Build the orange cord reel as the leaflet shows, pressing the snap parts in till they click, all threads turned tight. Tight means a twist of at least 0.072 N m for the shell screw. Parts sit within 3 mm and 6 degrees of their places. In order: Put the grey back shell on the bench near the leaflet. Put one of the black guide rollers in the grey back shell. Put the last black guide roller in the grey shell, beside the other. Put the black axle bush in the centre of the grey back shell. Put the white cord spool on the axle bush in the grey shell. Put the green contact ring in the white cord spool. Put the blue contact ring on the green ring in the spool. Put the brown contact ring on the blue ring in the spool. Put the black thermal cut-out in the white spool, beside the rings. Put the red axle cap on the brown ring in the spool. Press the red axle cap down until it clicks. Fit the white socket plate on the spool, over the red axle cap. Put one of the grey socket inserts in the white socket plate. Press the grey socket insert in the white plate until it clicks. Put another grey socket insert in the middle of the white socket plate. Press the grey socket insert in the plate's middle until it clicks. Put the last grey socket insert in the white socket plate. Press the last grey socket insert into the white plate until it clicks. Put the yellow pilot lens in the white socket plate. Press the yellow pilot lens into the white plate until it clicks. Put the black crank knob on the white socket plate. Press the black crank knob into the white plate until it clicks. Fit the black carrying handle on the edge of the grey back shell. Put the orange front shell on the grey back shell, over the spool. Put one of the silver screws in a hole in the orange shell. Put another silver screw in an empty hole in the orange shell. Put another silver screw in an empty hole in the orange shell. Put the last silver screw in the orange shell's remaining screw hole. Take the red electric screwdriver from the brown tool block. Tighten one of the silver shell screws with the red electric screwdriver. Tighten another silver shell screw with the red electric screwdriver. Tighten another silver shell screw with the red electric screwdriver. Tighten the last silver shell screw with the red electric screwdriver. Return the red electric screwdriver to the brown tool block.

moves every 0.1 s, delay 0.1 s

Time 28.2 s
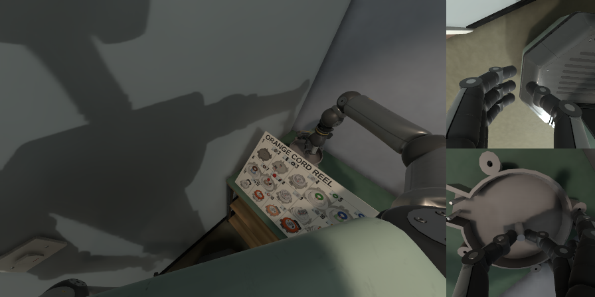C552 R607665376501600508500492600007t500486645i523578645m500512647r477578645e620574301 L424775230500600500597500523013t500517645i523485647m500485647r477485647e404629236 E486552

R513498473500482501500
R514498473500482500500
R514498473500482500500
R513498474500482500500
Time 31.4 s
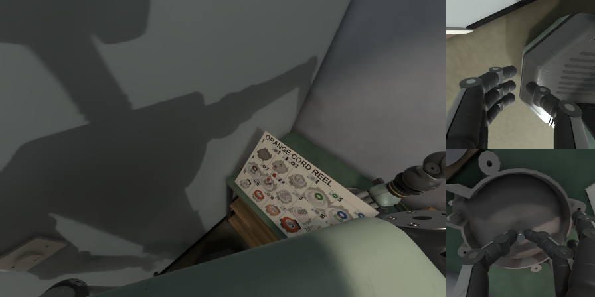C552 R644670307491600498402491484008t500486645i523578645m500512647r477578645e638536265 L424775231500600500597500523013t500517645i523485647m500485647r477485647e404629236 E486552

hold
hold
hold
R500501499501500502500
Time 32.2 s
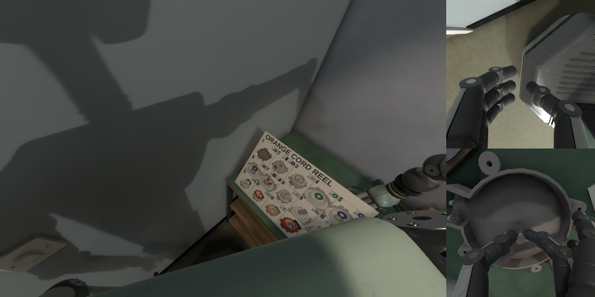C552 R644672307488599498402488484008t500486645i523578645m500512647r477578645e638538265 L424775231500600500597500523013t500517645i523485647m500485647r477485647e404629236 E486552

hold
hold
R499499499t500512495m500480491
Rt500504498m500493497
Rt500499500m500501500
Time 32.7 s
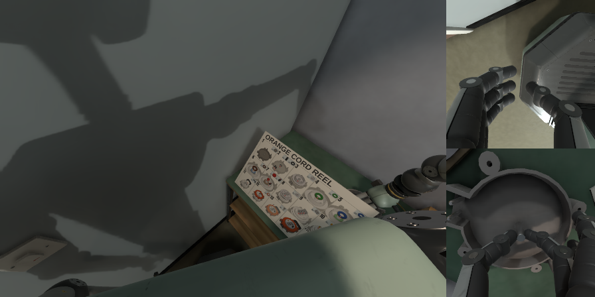C552 R644673307489599498402488484009t500486645i523578645m500512647r477578645e638539266 L424775231500600500597500523013t500517645i523485647m500485647r477485647e404629236 E486552

hold
Rt500499500
Rm500501500
Rt500497500m500502500
Rt500493500i500508496m500507500r500508496
Rt500490500i500514492m500508500r500514492
Rt500494500i500514492m500506500r500514492
Ri500513491r500513491
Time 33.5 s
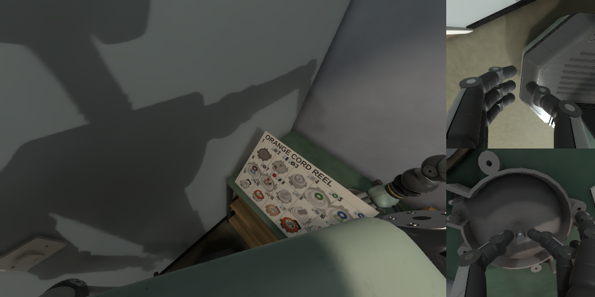C552 R644673307489599498402488484022t500479645i523583643m500519647r477583643e639539266 L424775231500600500597500523013t500517645i523485647m500485647r477485647e404629236 E486552

Ri500512492r500512492
Ri500510493m500500499r500510493
Ri500507495r500507494
Ri500503497
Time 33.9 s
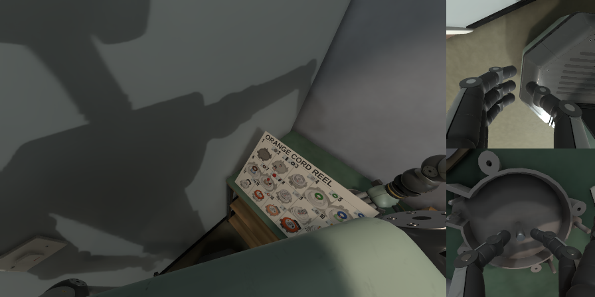C552 R644673307489599498402488484027t500476645i523600632m500522647r477600632e638539266 L424775231500600500597500523013t500517645i523485647m500485647r477485647e404629236 E486552

hold
R500498499i500502498
R500495499i500502498
R500493499
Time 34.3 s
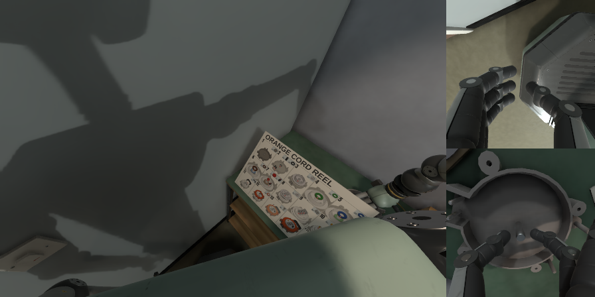C552 R644673307489599498402488484027t500476645i523600632m500521646r477602629e638539266 L424775231500600500597500523013t500517645i523485647m500485647r477485647e404629236 E486552

R499490498i500504497
R499489498
R499493499i500503497
Ri500501499
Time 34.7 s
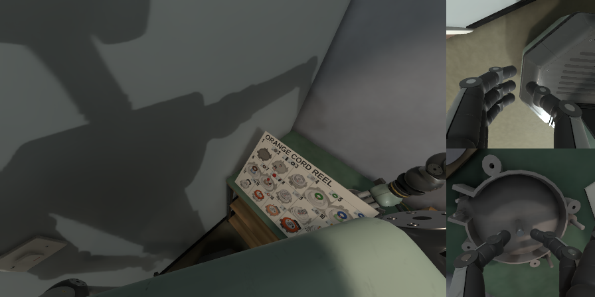C552 R644670307489599498402489484027t500476645i523602630m500521646r477602629e638536264 L424775231500600500597500523013t500517645i523485647m500485647r477485647e404629236 E486552

hold
hold
R499499500
R497499502500499501500 B499500498
R495499505 B499499495
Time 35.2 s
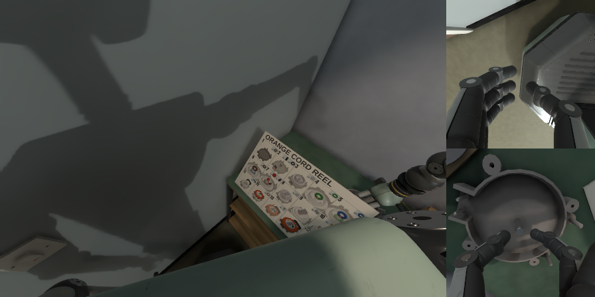C552 R644669307488599498402488484027t500476645i523603629m500521646r477602629e638536264 L424775231500600500597500523013t500517645i523485647m500485647r477485647e404629236 E486552

R493499508500499500500 B498498493
R491499512501498499500 B497498491
R488499514501497500500 B496498488
R486498515500497500500 B495497486
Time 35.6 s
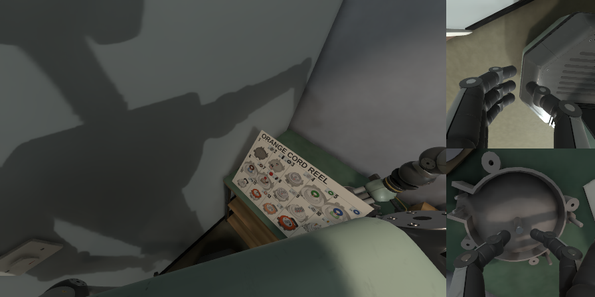C552 R641669312488599499403488481027t500476645i523603629m500521646r477602629e638538266 L424775231500600500597500523013t500517645i523485647m500485647r477485647e404629236 E486552

R484499518500497500500 B495496485
R482500520500497500500 B495496483
R481499522500496500500 B494496481
R479499523500496500500 B493496480
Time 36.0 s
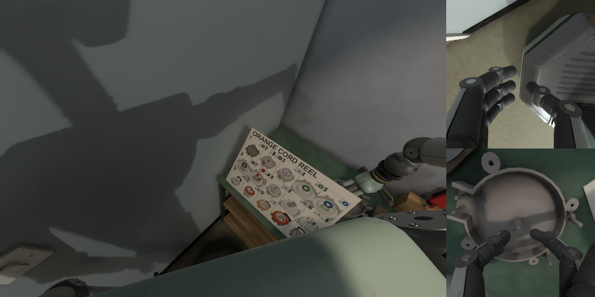C552 R633669321488599498404488476027t500476645i523603629m500521646r477602629e638542270 L424775231500600500597500523013t500517645i523485647m500485647r477485647e404629236 E486552

R477499523500496500500 B493496479
R475499524500496500500 B493495477
R475499525500496500500 B493495477
R474500525500495500500 B492495477
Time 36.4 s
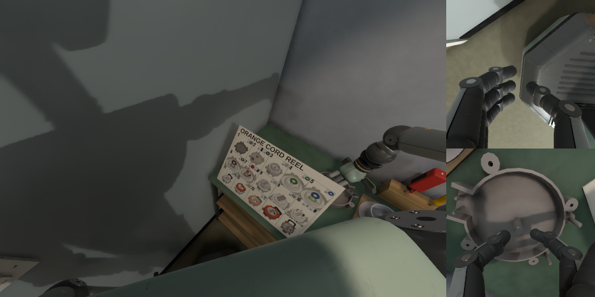C552 R624669332488599497405488470027t500476645i523603629m500521646r477602629e637551275 L424775231500600500597500523013t500517645i523485647m500485647r477485647e404629236 E486552

R473499524500495499500 B492495477
R473498523500496499500 B493495477
R474499522500496500500 B493496478
R474500522500496500500 B493496478
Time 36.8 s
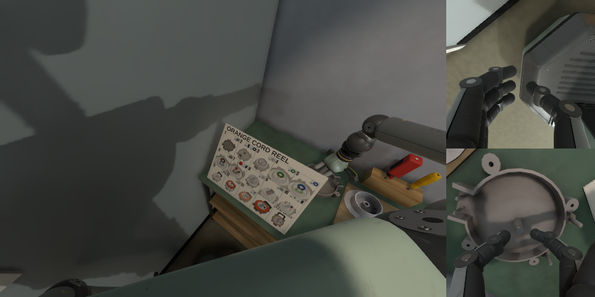C552 R612669343489599496408488463027t500476645i523603629m500521646r477602629e633561283 L424775231500600500597500523013t500517645i523485647m500485647r477485647e404629236 E486552

R474499520500496500500 B493495479
R475498518500496500500 B493495480
R477499517500496500500 B494496481
R479499515500496500500 B495497483
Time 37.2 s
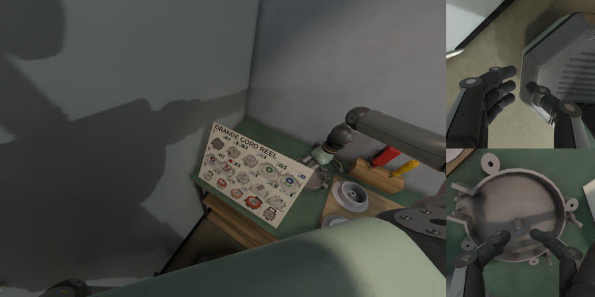C552 R601669352489599495410488458027t500476645i523603629m500521646r477602629e628570290 L424775230500600500597500523013t500517645i523485647m500485647r477485647e404629236 E486552

R480499513500497500500 B495497485
R482499512500498499500e489504514 B495497486
R485499508500498499500e491503511 B496498489
R489498507500498500500 B497498491
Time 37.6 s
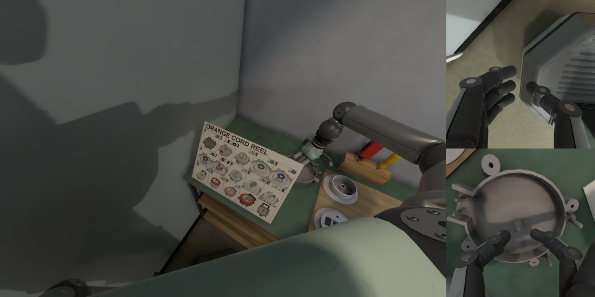C552 R594669358489599495412488454027t500476645i523603629m500521646r477602629e623574296 L424775230500600500597500523013t500517645i523485647m500485647r477485647e404629236 E486552

R491499505 B498498493
R494499503 B499499496
B500500498
R497499498
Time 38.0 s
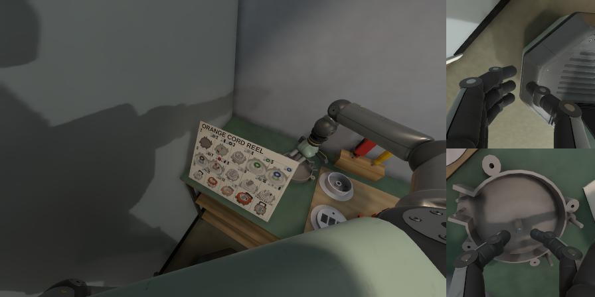C552 R590669360489599494413488452027t500476645i523603629m500521646r477602629e621575299 L424775230500600500597500523013t500517645i523485647m500485647r477485647e404629236 E486552

R496499499501499500500 B499499497
R493499502 B498498495
R490499505500498500500 B498497492
R486499507 B498497490
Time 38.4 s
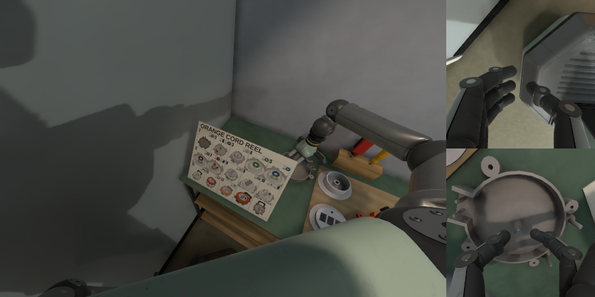C552 R588669361489599495414488451027t500476645i523603629m500521646r477602629e620576300 L424775230500600500597500523013t500517645i523485647m500485647r477485647e404629236 E486552

R482499509500498500500 B497496488
R479499510500497500500 B496496486
R477499510500496500500 B496495484
R475498510500496500500 B496495482
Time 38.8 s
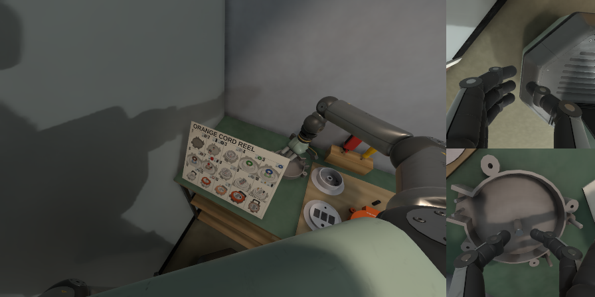C552 R580669365489599494416488448027t500476645i523603629m500521646r477602629e614578305 L424775230500600500597500523013t500517645i523485647m500485647r477485647e404629235 E486552

R473499511500496500500 B496494481
R470499513500496500500 B495494479
R468499513501496500500 B494493478
R468499512501496500500 B494493478
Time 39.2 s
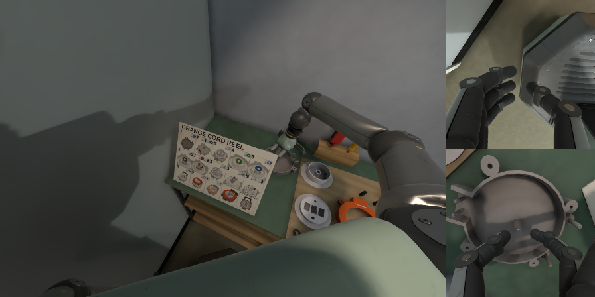C552 R568669371489599493419487442027t500476645i523603629m500521646r477602629e605580313 L424775230500600500597500523013t500517645i523485647m500485647r477485647e404629235 E486552

R467499512500495500500 B495493478
R466499512500495500500 B495493477
R465499512500496499500e470497517 B494493476
R466499510500496499500 B494493477
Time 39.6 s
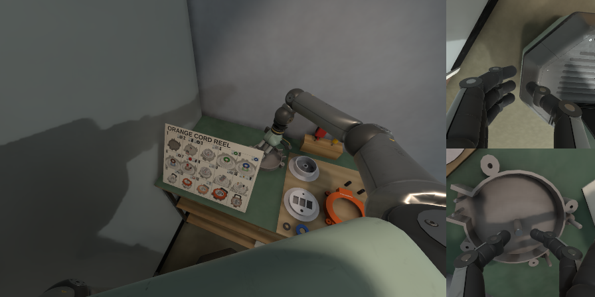C552 R553669377490599492423487437027t500476645i523603629m500521646r477602629e593582320 L424775230500600500597500523013t500517645i523485647m500485647r477485647e404629235 E486552

R466498509501495500500 B495493478
R468499508501495500500 B495493478
R470499508500496500500 B495493479
R470499507500496500500 B495494480
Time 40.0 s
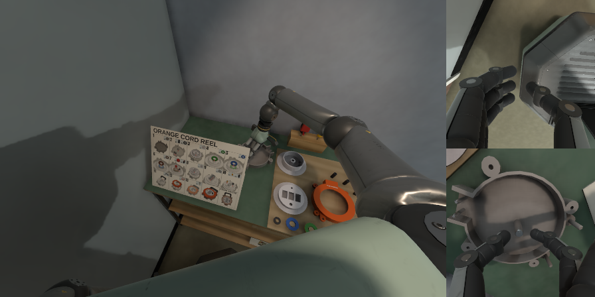C552 R539669382491599492428488432027t500476645i523603629m500521646r477602629e581581326 L424775230500600500597500523013t500517645i523485647m500485647r477485647e404629235 E486552

R472499506500497500500 B495495482
R475499504500497500500 B496495483
R477498504501497500500 B497495485
R481499503501497500500 B497496487
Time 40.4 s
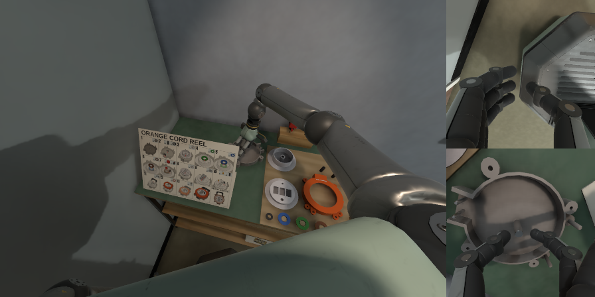C552 R527669385491599491432488428027t500476645i523603629m500521646r477602629e568580330 L424775230500600500597500523013t500517645i523485647m500485647r477485647e405629235 E486552

R484499503 B497496489
R487498501500499500500 B498497492
R491499500500499500500 B499498494
R495500500500499500500 B499499496
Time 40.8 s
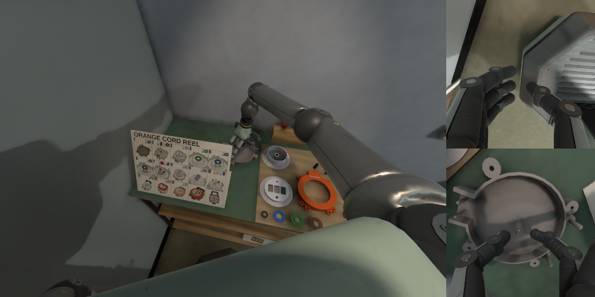C552 R520669386491599491434488426027t500476645i523603629m500521646r477602629e561578331 L424775230500600500597500523013t500517645i523485647m500485647r477485647e405629236 E486552

R497499499
hold
hold
hold
E498500
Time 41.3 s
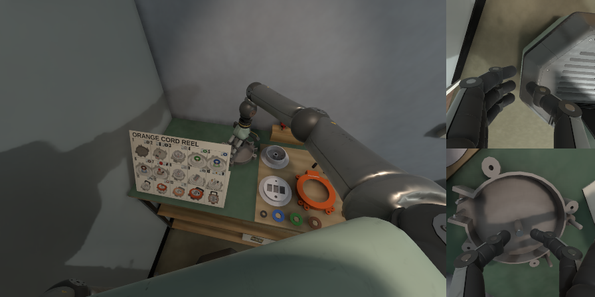C552 R520669386492599491434488426027t500476645i523603629m500521646r477602629e559578331 L424775230500600500597500523013t500517645i523485647m500485647r477485647e405629236 E486552

E481500
E451500
E420500
E400499
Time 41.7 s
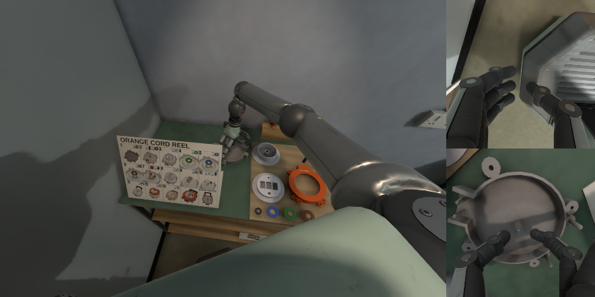C552 R501669388493599490443488419027t500476645i523603629m500521646r477602629e547578338 L425775222500600500594500534013t500517645i523485647m500485647r477485647e405629225 E480552

E400499
E421500
hold
hold
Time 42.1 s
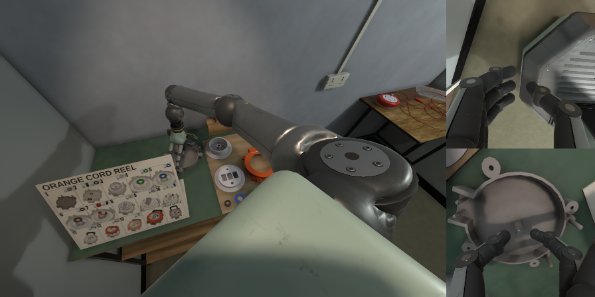C552 R440669377497599488479488403027t500476645i523603629m500521646r477602629e502578348 L434775194500600500574500568013t500517645i523485647m500485647r477485647e415629189 E457552

hold
hold
hold
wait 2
R507491501
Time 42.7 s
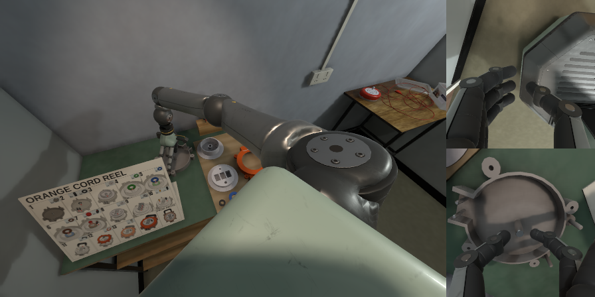C552 R434669374498599488484488402027t500476645i523603629m500521646r477602629e497578348 L436775191500600500571500571013t500517645i523485647m500485647r477485647e417629186 E454552

R514485503500502500500e517491512
R525486507500504500500e529490516
R535489510500505500500e537489518
R543494512500506500500e544488517
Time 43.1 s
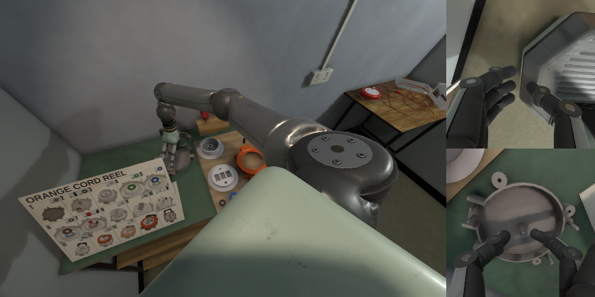C552 R440665376497599489481488403027t500476645i523603629m500521646r477602629e506576353 L436775191500600500571500571013t500517645i523485647m500485647r477485647e417629186 E454552

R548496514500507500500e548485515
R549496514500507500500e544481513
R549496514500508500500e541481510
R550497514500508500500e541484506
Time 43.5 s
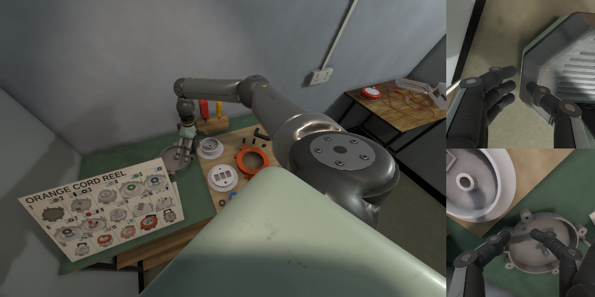C552 R460663382496599489471489405027t500476645i523603629m500521646r477602629e526569360 L436775191500600500571500571013t500517645i523485647m500485647r477485647e417629185 E454552

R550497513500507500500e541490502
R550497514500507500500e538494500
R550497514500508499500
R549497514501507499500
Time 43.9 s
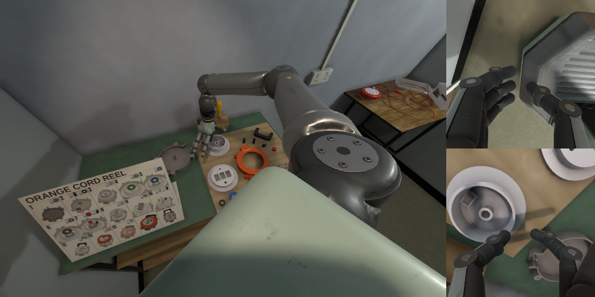C552 R482662389495599490460489409027t500476645i523603629m500521646r477602629e545564362 L436775191500600500571500571013t500517645i523485647m500485647r477485647e417629186 E454552

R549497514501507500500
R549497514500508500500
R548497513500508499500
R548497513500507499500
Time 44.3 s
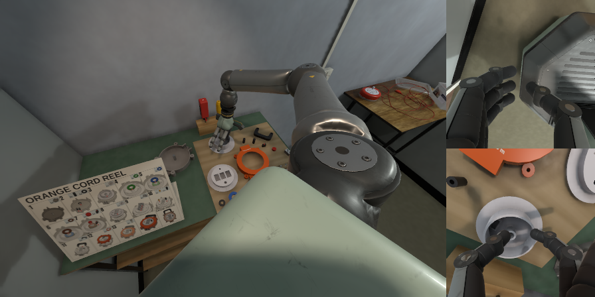C552 R503661395495599491449490414027t500476645i523603629m500521646r477602629e560561359 L436775191500600500571500571013t500517645i523485647m500485647r477485647e416629186 E454552

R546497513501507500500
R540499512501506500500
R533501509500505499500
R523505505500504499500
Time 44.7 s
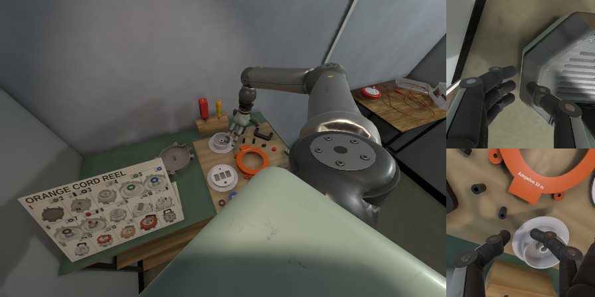C552 R523661401494600492441490420027t500476645i523603629m500521646r477602629e571560355 L435775191500600500571500571013t500517645i523485647m500485647r477485647e416629186 E454552

R514507503
R507505501500501500500
hold
hold
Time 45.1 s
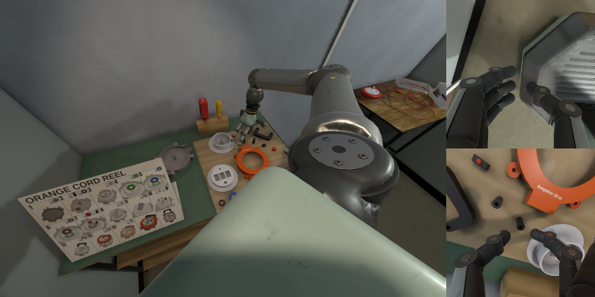C552 R530664404494600492437490423027t500476645i523603629m500521646r477602629e573560354 L435775191500600500571500571013t500517645i523485647m500485647r477485647e416629186 E454552

hold
hold
R497504499501500500500
R495510500
R496515500
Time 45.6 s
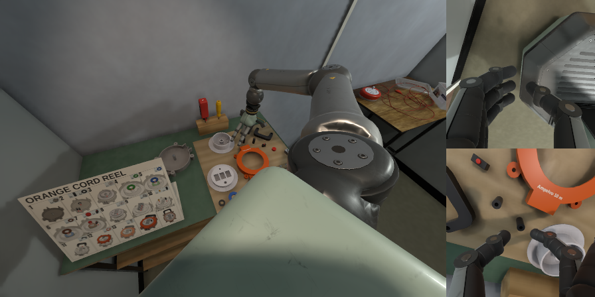C552 R530665404494600493437491423027t500476645i523603629m500521646r477602629e572561354 L435775191500600500571500571013t500517645i523485647m500485647r477485647e416629186 E454552

R496517499
R498515498
R500510499
hold
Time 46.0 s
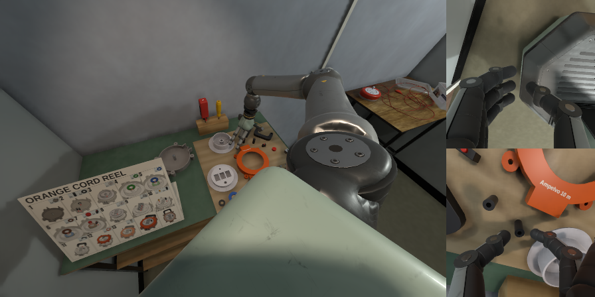C552 R528672404494600493437491423027t500476645i523603629m500521646r477602629e569564355 L436775191500600500571500571013t500517645i523485647m500485647r477485647e416629185 E454552

R500500499
hold
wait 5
R501498498t500504500m500497500
Rt500505500m500496500
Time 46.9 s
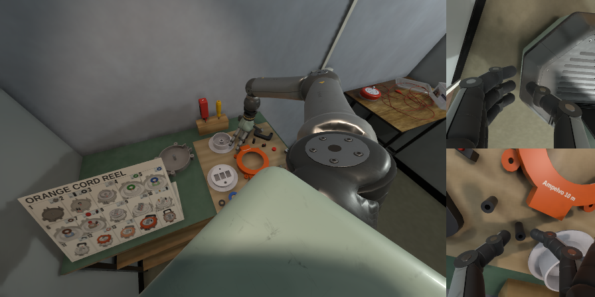C552 R528673404494600493437491423027t500476645i523603629m500521646r477602629e569564355 L436775191500600500571500571013t500517645i523485647m500485647r477485647e416629186 E454552

Rt500505500
Rt500505500m500496500
Rt500505500m500496500
Rt500505500m500496500
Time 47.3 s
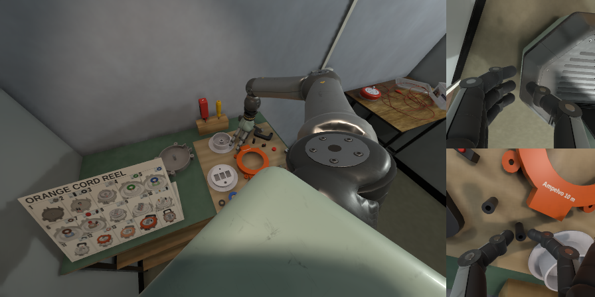C552 R528673404494600493437491423017t500482645i523603629m500517646r477602629e569564355 L436775191500600500571500571013t500517645i523485647m500485647r477485647e416629186 E454552

Rt500505500m500496500
Rt500505500m500496500
Rt500502499m500497499
Rt500504498i500497503m500492497r500498502
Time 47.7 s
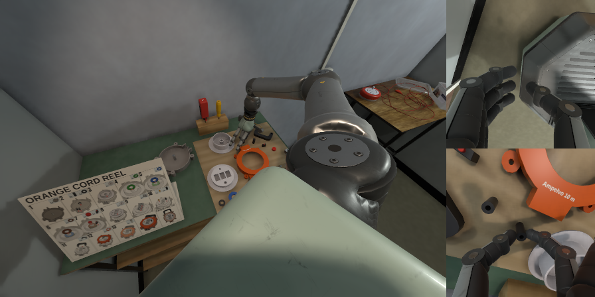C552 R528673404494600493437491423011t500486645i523603629m500515647r477602629e569564355 L436775191500600500571500571013t500517645i523485647m500485647r477485647e416629186 E454552

Rt500507496i500494505m500488494r500496504
Ri500494505m500487495r500494505
Rt500508497i500494505r500494505
Ri500494505r500494505
